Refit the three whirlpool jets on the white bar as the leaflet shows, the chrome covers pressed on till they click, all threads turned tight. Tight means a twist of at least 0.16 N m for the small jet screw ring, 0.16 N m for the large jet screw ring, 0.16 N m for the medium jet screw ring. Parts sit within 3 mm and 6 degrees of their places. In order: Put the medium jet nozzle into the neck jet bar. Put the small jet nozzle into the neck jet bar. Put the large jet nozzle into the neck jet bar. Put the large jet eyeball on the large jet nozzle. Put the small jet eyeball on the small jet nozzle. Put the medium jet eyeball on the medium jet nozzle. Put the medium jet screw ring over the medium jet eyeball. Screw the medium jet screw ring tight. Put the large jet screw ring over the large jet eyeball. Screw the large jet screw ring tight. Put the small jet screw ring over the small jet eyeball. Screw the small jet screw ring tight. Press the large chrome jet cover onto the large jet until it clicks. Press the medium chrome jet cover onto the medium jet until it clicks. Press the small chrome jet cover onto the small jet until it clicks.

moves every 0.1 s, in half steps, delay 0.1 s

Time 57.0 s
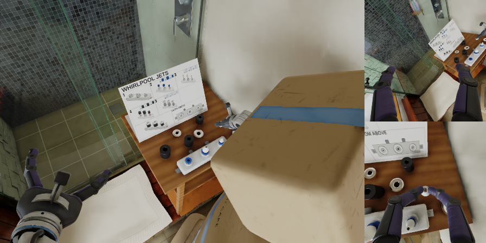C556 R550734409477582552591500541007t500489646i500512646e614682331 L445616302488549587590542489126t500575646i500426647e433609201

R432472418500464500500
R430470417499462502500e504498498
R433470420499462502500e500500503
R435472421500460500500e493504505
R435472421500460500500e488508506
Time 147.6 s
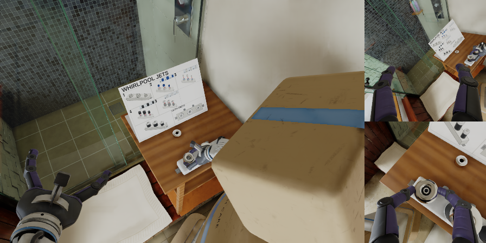C556 R513741366448582525543500590045t500471645i500533646e607684330 L445616301488549587590542489126t500575646i500426647e433609201

R504520501
hold
hold
hold
R503508502
R503500502
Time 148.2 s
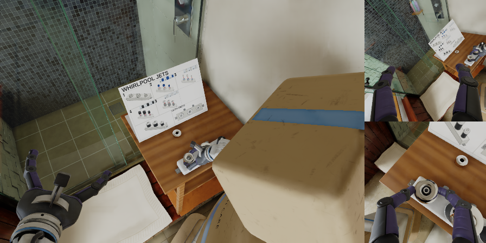C556 R513741366448582525543500590045t500471645i500533646e608684330 L445617301488549587590542489126t500575646i500426647e433609201

R502496501
R502492501
hold
hold
hold
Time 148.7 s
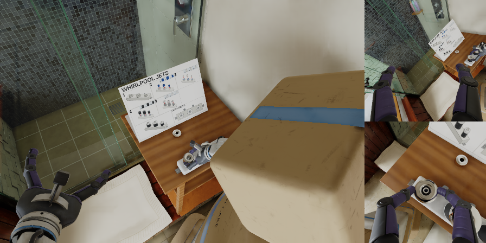C556 R514740366449583524543500590045t500471645i500532646e607685330 L445617302488549587590542489126t500575646i500426647e433609201

R502494501
Rt500524492i500464488
Rt500509498i500487498
Rt500499500i500501500
Rt500497500i500503500
R502492501t500496500i500505500
R502476501t500490500i500509500
R501464506500502500500t500490500i500506500e501500508
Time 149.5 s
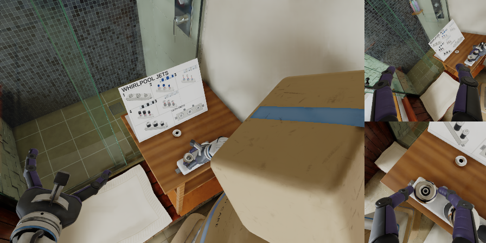C556 R513739366449582524543500590053t500466646i500536646e607684330 L445617301488549587590542489126t500575646i500426647e433609201

R496464525500508500500t500494500i500503500
R487476549500514500500
R480500571500518503500
R473524589500520503500
R473538593502520501500
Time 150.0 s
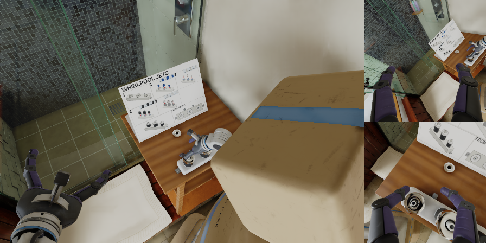C556 R509736380451582530553500585066t500459646i500541646e599687334 L445617301488549587590542489126t500575646i500426647e433609201

R474540591502518501500
R475540593502518501500e443506547
R476540588502516501500e443502549
R478540582502514501500e446498546
R482536565502510501500e452494538
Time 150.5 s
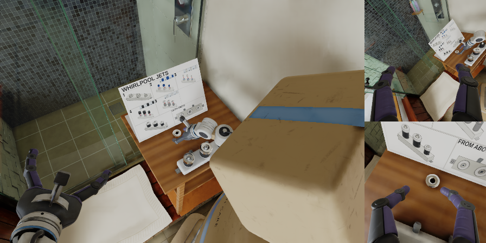C556 R502746402455581537565500576066t500459646i500541646e587688342 L445617301488549587590542489126t500575646i500426647e433609201

R491530541502506501500
R497524523
R501512508
hold
R503498500
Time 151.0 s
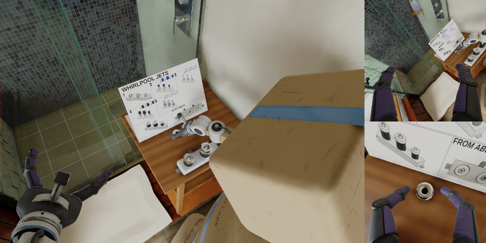C556 R500752410456581539567500574066t500459646i500541646e580687348 L445616301488549587590542489126t500575646i500426647e433609201

hold
R503500500t500505500i500495500
R500512497
R498524496t500505500i500495500
R500526497t500505500i500495500
R502520497t500505500i500495500
